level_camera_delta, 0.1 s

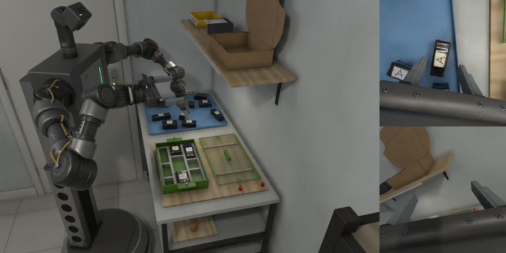R -56 484 986, 91 7 42, 39 27 -88, 110. L -15 1006 1671, 28 96 -4, -12 -1 -99, 63. Base. Camera 1919, 0 55 84, 100 0 0

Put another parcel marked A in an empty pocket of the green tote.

R500500500 L500503504501497500500 B500500500
